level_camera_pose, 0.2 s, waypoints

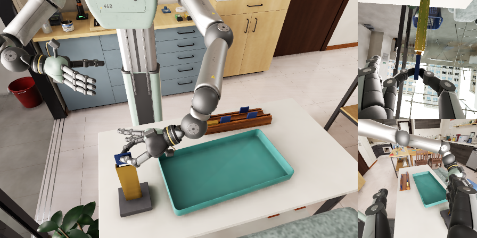R -277 402 642, 96 26 6, 7 -2 -100, 126, tips 0 -75 145, 23 74 147, 0 74 147, -23 74 147. L -166 555 422, -90 42 -14, 17 4 -98, 1, tips 0 10 144, 23 -83 143, 0 -9 146, -23 -87 141. Camera 843, 0 69 73, 100 0 0
R431601411596526506507498400126t500500500i500500500m500500500r500500500 L459639355410542486517504402001t500500500i500500500m500500500r500500500

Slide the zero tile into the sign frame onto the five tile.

R431601410 L459639355410542486517505402000t500475485m500538473r500497498
